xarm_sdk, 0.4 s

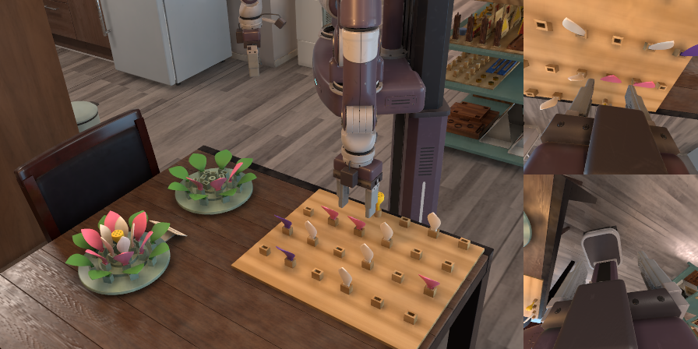R 322 -137 212, 0 0 -100, 0 -100 0, 94. L 89 453 102, 0 -1 -100, 79 -62 1, 58. Base. Camera 239 1498 872, 5 -84 -54, -100 -1 -7
right.set_servo_cartesian([321.8, -136.7, 211.8, 179.9, 0.1, 0.0])
right.set_gripper_position(850)
left.set_servo_cartesian([89.0, 453.2, 102.3, 179.7, 0.4, 51.8])
left.set_gripper_position(528)
base.move(0.0, 0.0, 0.0)

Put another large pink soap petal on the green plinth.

right.set_servo_cartesian([321.8, -136.5, 211.8, 179.9, 0.1, 0.0])
left.set_servo_cartesian([89.8, 453.3, 70.1, 180.2, -0.1, 52.3])
base.move(0.1, 0.0, 0.0)
